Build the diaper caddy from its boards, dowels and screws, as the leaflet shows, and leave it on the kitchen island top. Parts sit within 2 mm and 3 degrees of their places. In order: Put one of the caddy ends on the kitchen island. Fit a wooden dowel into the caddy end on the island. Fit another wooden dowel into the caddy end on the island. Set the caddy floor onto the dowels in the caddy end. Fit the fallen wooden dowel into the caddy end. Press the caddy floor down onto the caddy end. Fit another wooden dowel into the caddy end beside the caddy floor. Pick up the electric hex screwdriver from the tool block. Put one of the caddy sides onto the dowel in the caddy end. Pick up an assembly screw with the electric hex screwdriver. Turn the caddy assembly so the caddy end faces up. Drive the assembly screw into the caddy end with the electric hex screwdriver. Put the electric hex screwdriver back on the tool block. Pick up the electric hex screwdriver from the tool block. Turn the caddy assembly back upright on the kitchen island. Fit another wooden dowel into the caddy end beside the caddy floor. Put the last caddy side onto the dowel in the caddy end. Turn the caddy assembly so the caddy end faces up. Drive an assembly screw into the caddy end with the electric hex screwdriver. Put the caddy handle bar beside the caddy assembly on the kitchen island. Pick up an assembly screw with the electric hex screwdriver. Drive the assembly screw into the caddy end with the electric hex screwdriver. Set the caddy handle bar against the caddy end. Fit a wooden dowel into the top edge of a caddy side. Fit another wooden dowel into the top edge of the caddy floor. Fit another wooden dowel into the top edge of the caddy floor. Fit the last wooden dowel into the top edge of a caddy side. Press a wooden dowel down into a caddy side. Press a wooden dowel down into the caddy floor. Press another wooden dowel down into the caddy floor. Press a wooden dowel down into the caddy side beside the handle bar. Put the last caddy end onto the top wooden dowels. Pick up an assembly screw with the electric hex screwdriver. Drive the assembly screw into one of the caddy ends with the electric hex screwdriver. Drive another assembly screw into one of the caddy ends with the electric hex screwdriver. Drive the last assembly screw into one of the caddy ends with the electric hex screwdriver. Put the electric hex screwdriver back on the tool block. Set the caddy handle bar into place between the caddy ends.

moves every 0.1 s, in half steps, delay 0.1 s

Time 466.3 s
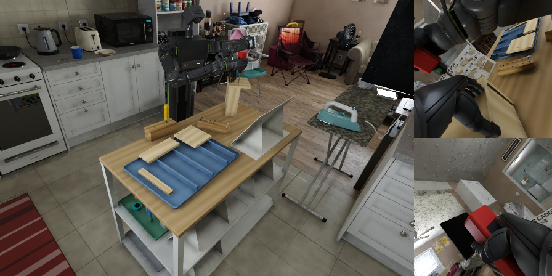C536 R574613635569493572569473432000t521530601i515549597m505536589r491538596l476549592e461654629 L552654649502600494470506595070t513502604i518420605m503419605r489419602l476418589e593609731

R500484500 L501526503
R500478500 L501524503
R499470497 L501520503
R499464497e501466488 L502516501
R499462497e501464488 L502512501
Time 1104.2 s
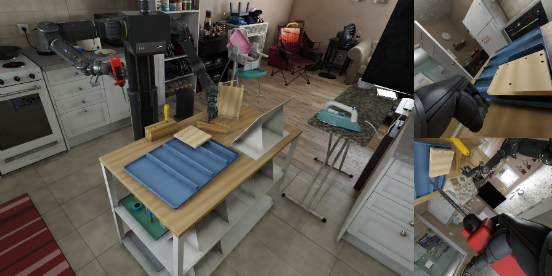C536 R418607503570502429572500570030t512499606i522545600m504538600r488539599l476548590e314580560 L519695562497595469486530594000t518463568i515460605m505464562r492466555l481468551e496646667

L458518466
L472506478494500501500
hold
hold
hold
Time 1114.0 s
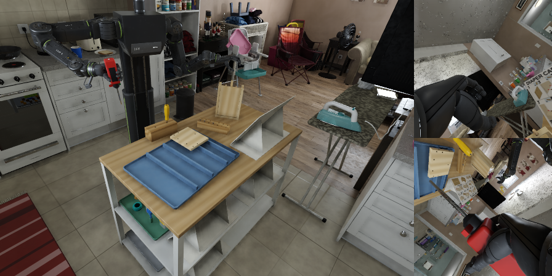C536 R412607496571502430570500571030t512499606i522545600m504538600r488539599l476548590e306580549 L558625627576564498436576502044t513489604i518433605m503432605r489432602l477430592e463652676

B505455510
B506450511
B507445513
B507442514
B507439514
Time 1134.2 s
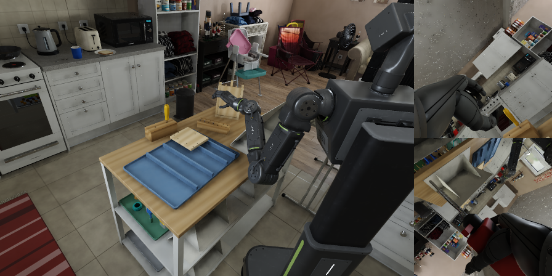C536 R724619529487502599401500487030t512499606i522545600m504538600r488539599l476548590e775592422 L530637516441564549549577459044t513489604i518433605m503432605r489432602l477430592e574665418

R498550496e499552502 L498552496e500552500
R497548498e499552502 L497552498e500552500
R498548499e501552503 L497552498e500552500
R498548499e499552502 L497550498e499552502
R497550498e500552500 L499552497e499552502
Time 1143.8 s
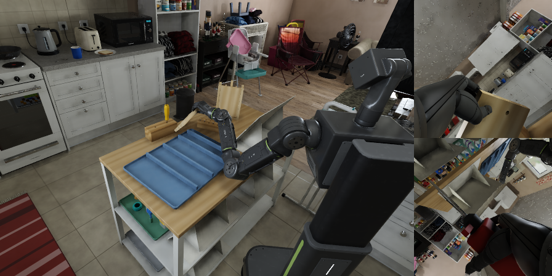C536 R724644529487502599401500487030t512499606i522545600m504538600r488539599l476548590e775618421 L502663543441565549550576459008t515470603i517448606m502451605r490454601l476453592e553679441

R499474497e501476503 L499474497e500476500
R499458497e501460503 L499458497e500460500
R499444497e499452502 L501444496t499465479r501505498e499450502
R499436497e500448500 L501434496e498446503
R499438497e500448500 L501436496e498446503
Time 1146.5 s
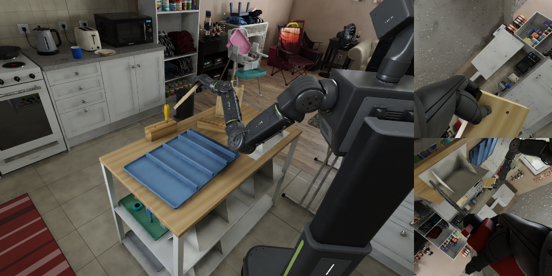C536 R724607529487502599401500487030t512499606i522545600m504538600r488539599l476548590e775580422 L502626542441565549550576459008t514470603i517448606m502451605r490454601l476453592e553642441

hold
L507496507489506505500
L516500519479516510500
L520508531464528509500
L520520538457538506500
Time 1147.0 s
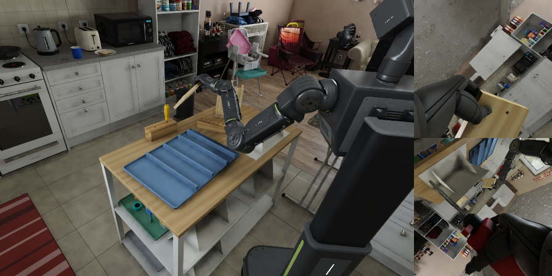C536 R724607529487502599401500487030t512499606i522545600m504538600r488539599l476548590e775580422 L504626545442566547545574451008t514470603i517448606m502451605r489454600l476453592e549639442

L519532540451546500500
L521542536450550495500
L526546530448552491500
L533548523449554489500
L537546513451554490500
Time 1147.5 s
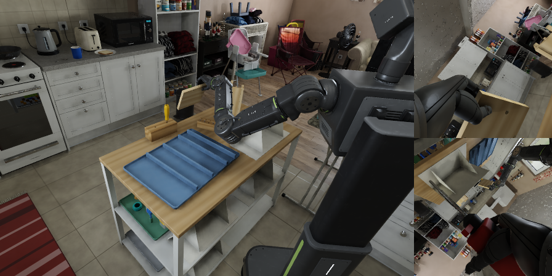C536 R724607529487502599401500487030t512499606i522545600m504538600r488539599l476548590e775580421 L509635553457582537523550416008t514470603i517448606m503451605r489454600l476453592e534624444

L540544506454554490500
L542542500454554493500
L543540494455556495500
L542538488456558501500t499464478m502511494
L540536484458560505500
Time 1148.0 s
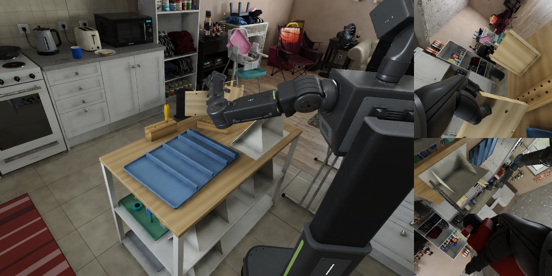C536 R724607529487502599401500487030t512499606i522545600m504538600r488539599l476548590e775580421 L519646554473594519488517402009t513471603i517449605m503451605r489454600l476453592e529612449

L540534481462562510500
L536532479464562514500i498526485m500509495
L531526480469562517500t502462477i498525486m499508496l501503499
L525522481471562521500
L521518483475562526500t504461477i498523488r502509495
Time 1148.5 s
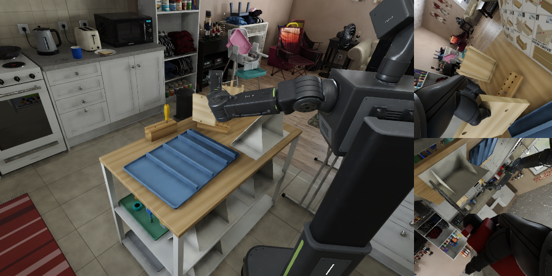C536 R724607529487502599401500487030t512499606i522545600m504538600r488539599l476548590e775580421 L526654550469595506446488417009t510473604i518452604m505452604r489452601l476453592e531610456

L520516485478562528500
L515512489483562532500
L515508493486562534500
L513506499488560535500e507484525
L512502504491560538500e506482523
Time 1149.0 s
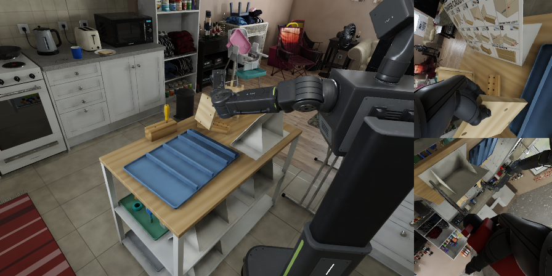C536 R724607529487502599401500487030t512499606i522545600m504538600r488539599l476548590e775580421 L529657548452587511421462452009t510473604i517452604m504452604r490453600l477453591e533609461

L512496508493560539500
L514492512497560539500t505461477i499524487r500508496l500501500
L516488519502560540500
L518484523503558541500
L522478528508558542500
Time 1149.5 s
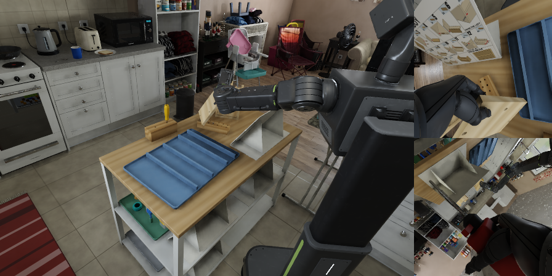C536 R724607529487502599401500487030t512499606i522545600m504538600r488539599l476548590e775580421 L531656552438572533422438490009t510473604i517452604m504452604r489453600l476453592e534607465

L527472531513558541500
L532466534519558540500t506460476i499523487l500501500
L535460537523556538500
L538450536527554538500
L538442533531554536500
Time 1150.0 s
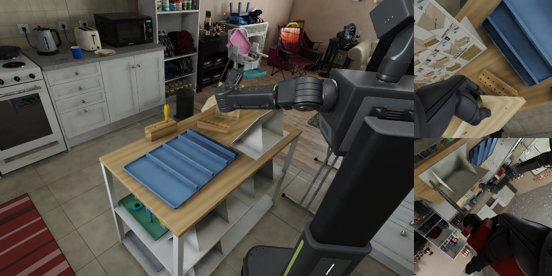C536 R724607529487502599401500487030t512499606i522545600m504538600r488539599l476548590e775580421 L538650561441548565445417511009t510473604i517452604m504452604r489453600l476454592e534606465

L537432528535552537500
L534424521539550535500
L528416512538550536500
L521414505535548537500t507460476r502508495l500500499
L514428497527544535500
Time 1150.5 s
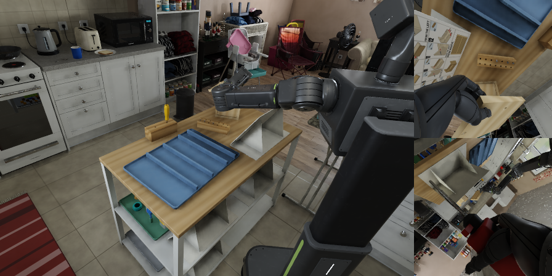C536 R724607529487502599401500487030t512499606i522545600m504538600r488539599l476548590e775580421 L546633568464514592472404504009t510474604i517452604m504452604r489453600l476454592e529602460

L509450494517536531500
L506474492507528525500i499522488m500507498r500507496l500501500
L502488494502518518500
L501496496500510510500t507460475r500506497
hold
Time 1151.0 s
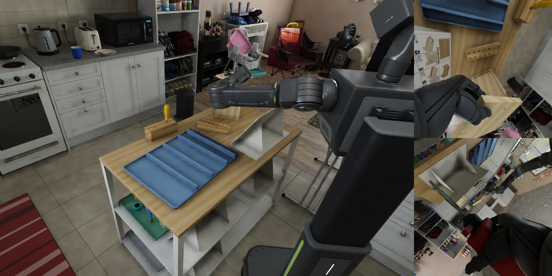C536 R724607529487502599401500487030t512499606i522545600m504538600r488539599l476548590e775580421 L548625567484501599492400500009t511474604i517452604m504452604r489453599l476454591e526599457

hold
hold
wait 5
B499502503
Lt508460475m500507497 B494509512
B486520525
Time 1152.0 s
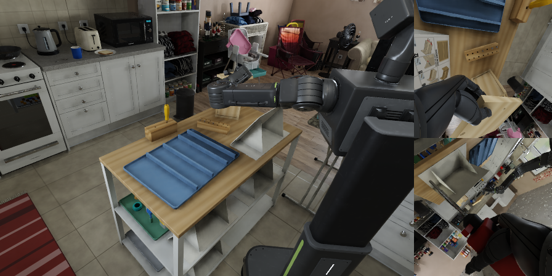C536 R723607530486502599401500486030t512499606i522545600m504538600r488539599l476548590e773580422 L547625566484501599493400500009t511474604i517452604m504452605r489453599l476454591e524599454

L490498490 B477531539
B470540551
B465546561
B462550566
B460551568
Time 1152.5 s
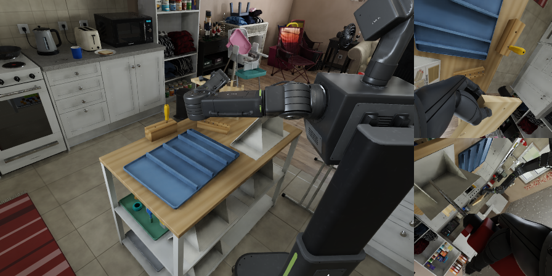C536 R681606526470501595405500470030t512499606i522545600m504538600r488539599l476548590e747580430 L500625532468501595493400499009t512474604i517452604m504452604r489454599l476454591e496598414

B461550567
B464546562
B469541554
B476533543
B484523530
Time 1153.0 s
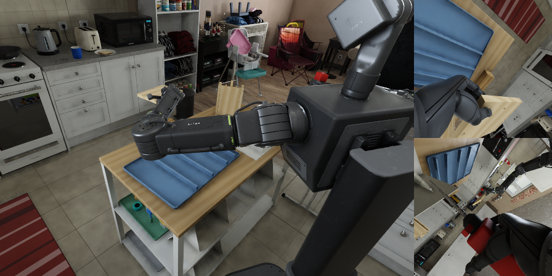C536 R629606512450501586414500450030t512499606i522545600m504538600r488539599l476548590e716580434 L452625479448501585494400497009t512474604i517452604m504452604r489454599l476454591e474599366

B492511515
Lt508459474r501505498 B497507508
B498513514
B495525527
B492537540
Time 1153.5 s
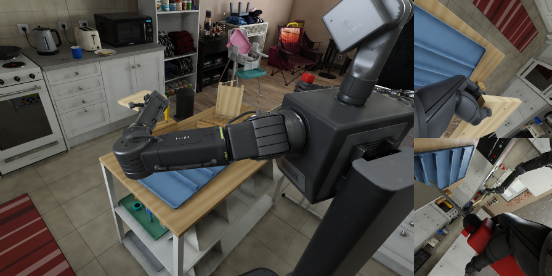C536 R616608510444502583417499444030t512499606i522545600m504538600r488539599l476548590e705580435 L442625465442501582495400497009t512473604i517452604m504452604r490453599l476454591e468599352

B490547550
B488555558
B487559563
B486561565
B486559564
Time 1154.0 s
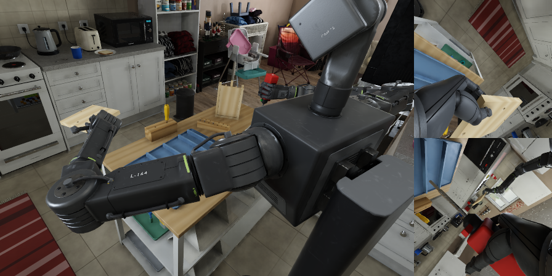C536 R562606490429502570430500429030t512499606i522545600m504538600r488539599l476548590e665580437 L400626411427501568494400496009t512473604i517452604m504452604r490453599l476454591e451598306

L507494500 B487555560
B489548553
B492540543
B494529531
B497517518
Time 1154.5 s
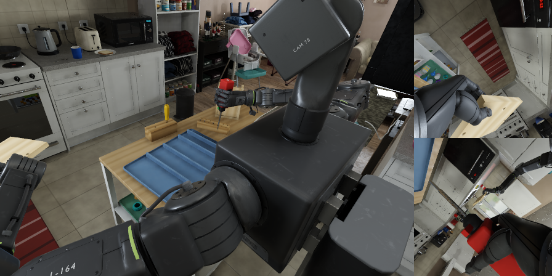C536 R518606464417502555445500417030t512499606i522545600m504538600r488539599l476548590e632580432 L374625355415501553495400494009t512473604i517452604m504452604r490453599l476454591e444599266

Lt509459474r501504498l501501500 B499506505
B500503495
B500506487
B500512480
B501517473
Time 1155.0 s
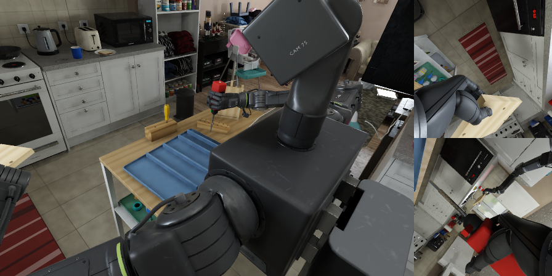C536 R518607463417502555445499417030t512499606i522545600m504538600r488539599l476548590e632580428 L373625355416501554496400495009t513473604i517452604m504452604r491453599l477455591e440599265

B501522466
B501525460
B501529454
B501532447
B502536441
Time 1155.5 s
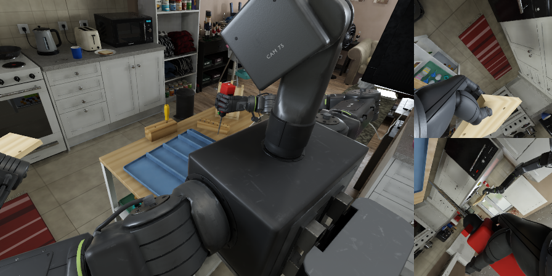C536 R528607457425502567433500425030t512499606i522545600m504538600r488539599l476548590e637580406 L370625371424501565495400496009t513473604i517452604m504452604r491453599l477455591e423599274

B502539437
B503542432
B503545428
B503548424
B503549421
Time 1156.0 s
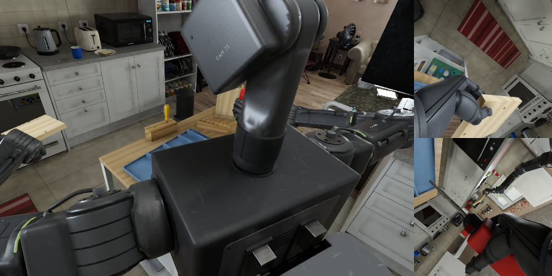C536 R546607447444502583417500444030t512499606i522545600m504538600r488539599l476548590e639580369 L371625401442501581494400497009t513473604i517452604m504452604r491453599l477455591e399599295

B504551417
B504552415
B504554414
B505554413
B505554412
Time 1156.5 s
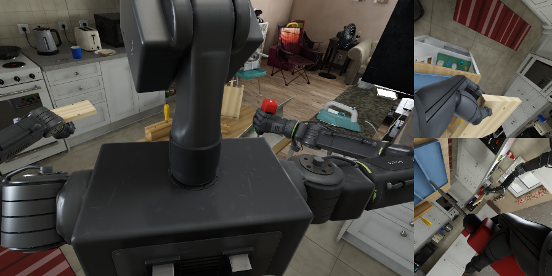C536 R563607428471502596404500471030t512499606i522545600m504538600r488539599l476548590e629580326 L384625437469501595493400499009t513473604i517452604m504452604r491453599l477455591e378599329

Li499522489r500503499 B504554412
B504554413
B504553415
B504552417
B504550419
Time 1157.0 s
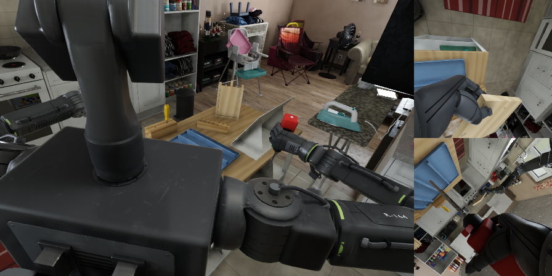C536 R575607404503502600400500503030t512499606i522545600m504538600r488539599l476548590e605580287 L407625469501501600493400501009t513473604i518451605m504452604r490453599l477455591e368599367

B504548422
B503546425
B502544429
B502541434
B502538440
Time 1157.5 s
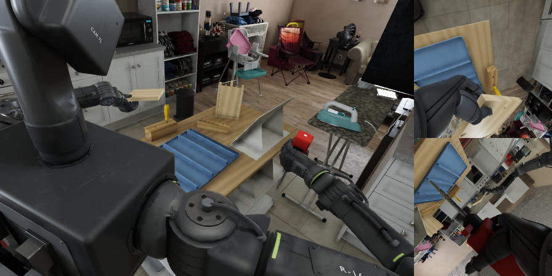C536 R578607381530502595405500530030t512499606i522545600m504538600r488539599l476548590e576580260 L434625490528501596494400503009t513473604i518451605m504452604r490453599l477455591e369599401

B502534445
B502530450
B501527457
B501523463
B501519470
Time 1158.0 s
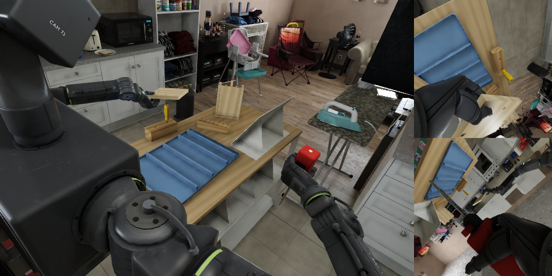C536 R577607366547502588412500547030t512499606i522545600m504538600r488539599l476548590e555580248 L456625499545501589494400504009t513473604i518451605m504452604r490453599l477455591e374599423

B500514477
B500510484
B500506491
hold
hold
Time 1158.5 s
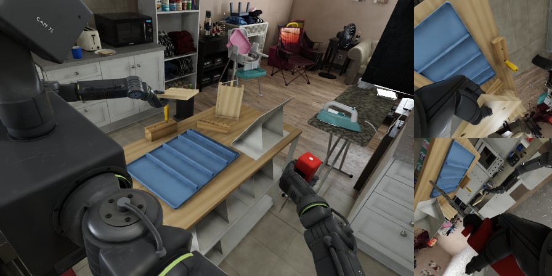C536 R576607361552502585415500552030t512499606i522545600m504538600r488539599l476548590e547580245 L463625501551501586495400504009t513473604i518451605m504452604r490453599l477455591e377599429

hold
hold
hold
hold
B500501500
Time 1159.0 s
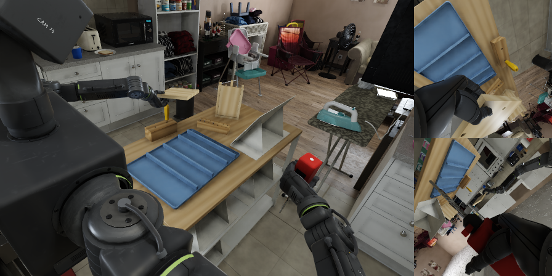C536 R576607361552502585415500552030t512499606i522545600m504538600r488539599l476548590e547580245 L463625501551501586495400504009t513473604i518451605m504452604r490453599l477455591e377599429

B500505500
B500511500
B500518499
B500525499
B501531499
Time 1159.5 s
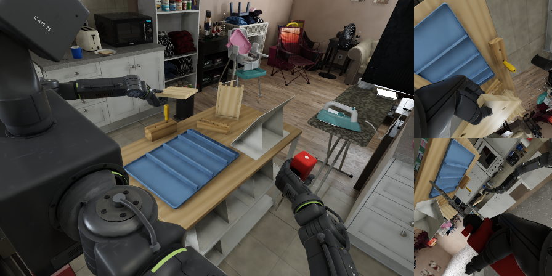C536 R572607364553502585415500553030t512499606i522545600m504538600r488539599l476548590e542580250 L459625505551501586495400504009t513473604i518451605m504452604r490453599l477455591e371599434

B501536500
B500541499
B500547499
B501552499
B501556499
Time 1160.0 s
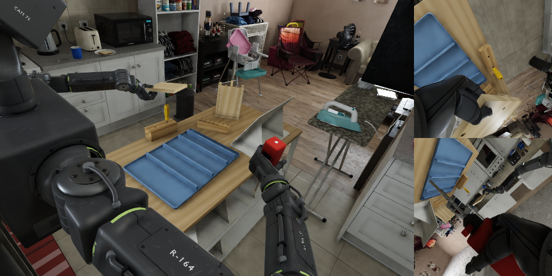C536 R555607380553502585415500553030t512499606i522545600m504538600r488539599l476548590e526580265 L442625520551501586495400504009t513473604i518451605m504452604r490453599l477455591e355599449

Lr500503499l501501499 B501560497
B501566495
L462496498501500496500 B501567499
L464498499t507460474l500502499 B500568500
B501569500
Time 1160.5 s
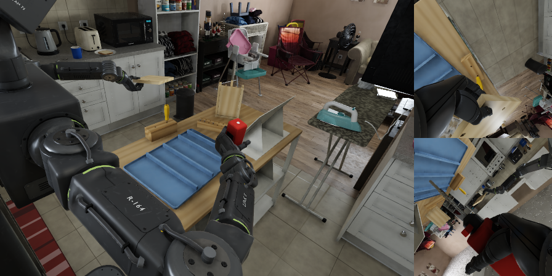C536 R529606401553501585415500553030t512499606i522545600m504538600r488539599l476548590e498580284 L417624543552501586495400504009t513473604i518451605m504451605r490453599l477455591e327596470

B501570499
B502570498
B501570498
B501569498
B501568499
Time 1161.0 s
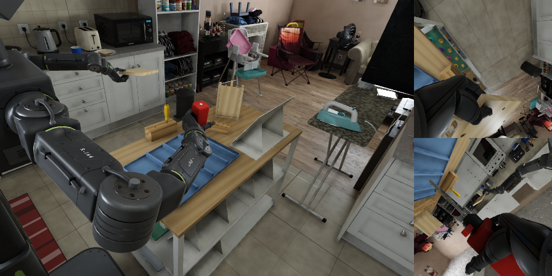C536 R504607426554502584416500554030t512499606i522545600m504538600r488539599l476548590e471580309 L394625568552501585495400505009t513473604i518451605m504452605r490453599l477456590e301597496

B501567499
B501567498
B500562498
B500556498
L497492483 B500551499
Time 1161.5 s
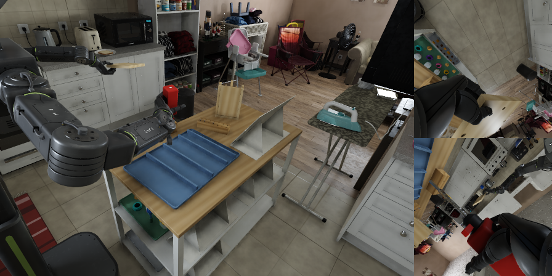C536 R479606448554501584416500554030t512499606i522545600m504538600r488539599l476548590e443580327 L370625591553501585495400505009t513473604i518451605m504451605r490453599l477456590e276595519

L497502498 B500548500
B500543500
L493504503 B501538499
B501532499
B500526499
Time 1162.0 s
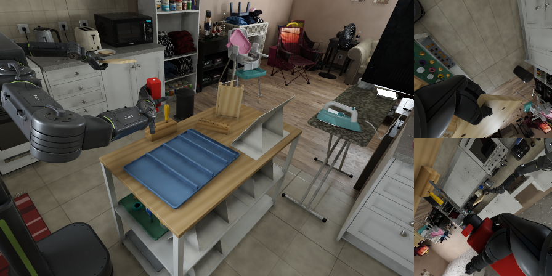C536 R463606464555502584416500555030t512499606i522545600m504538600r488539599l476548590e428580343 L354625606553502585495400505009t513473604i518451605m504452605r490453599l477456590e260595534

B500520500
B500514500
hold
hold
hold
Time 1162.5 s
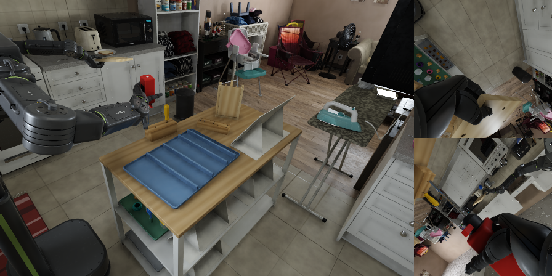C536 R459606467555502584416500555030t512499606i522545600m504538600r488539599l476548590e423580347 L350625610553502585495400505009t513473604i518451605m504451605r490453599l477456590e256596538

hold
hold
L490500498
hold
hold
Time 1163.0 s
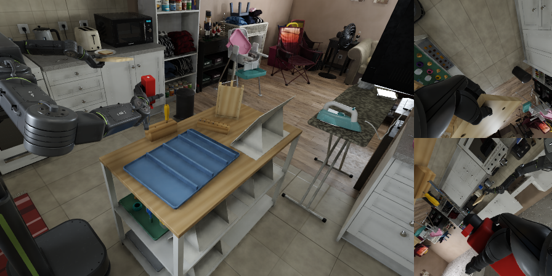C536 R459606467555501584416500555030t512499606i522545600m504538600r488539599l476548590e423580347 L350625609553501585495400505009t513473604i518451605m504451605r490453599l477456590e256595538

Ll500501500
hold
hold
Ll499500500
hold
R494498498 L493500495
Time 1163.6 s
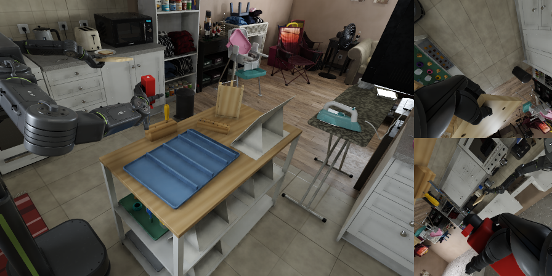C536 R459606467555501584416500555030t512499606i522545600m504538600r488539599l476548590e423580347 L350625609553501585495400505009t513473604i518451605m504451605r490453599l476455591e256595538

L495500494500500500500 B500502496
Lt506460474l501500500 B500506490
L495500497 B500511482
B500516475
B500520468
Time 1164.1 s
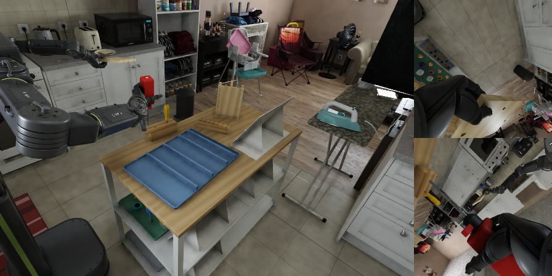C536 R458606463558501581419500558030t512499606i522545600m504538600r488539599l476548590e417580345 L357625610557502582496400505009t513473604i518451605m504451605r490453599l477455591e258595543

Ll501502499 B501523462
B501527455
B501531449
B501535443
B502538438
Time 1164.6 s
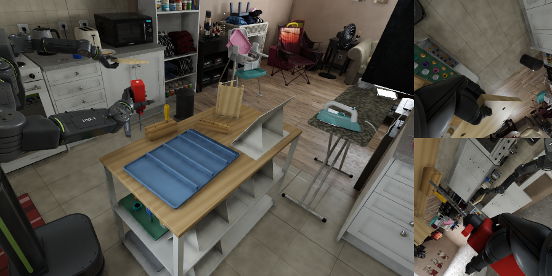C536 R453606449571501570430500571030t512499606i522545600m504538600r488539599l476548590e392580340 L377625611570502571497400506009t513473604i518451605m504451605r490453599l477455591e270595563

B503541433
B503544429
B503546425
B503548421
B503550418
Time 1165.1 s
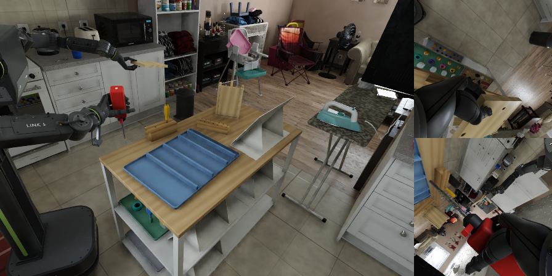C536 R440606431587502549451500587030t512499606i522545600m504538600r488539599l476548590e353580341 L410625607586502550499400507009t513473604i518451605m504451605r490453599l477455591e293595588

B503551416
B504552414
B504553413
B504554412
B504554412
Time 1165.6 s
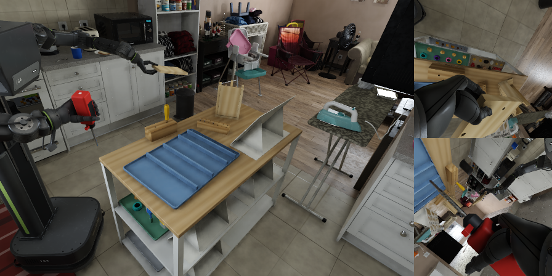C536 R417604417598501520480501598030t512499606i522545600m504538600r488539599l476548590e310580355 L443625594598502521500400507009t513473604i518451605m504451605r490453599l477455591e330596608

L515502481501500498500 B504554412
L516502477 B504552414
B504550416
L489494495 B503549419
B502548422
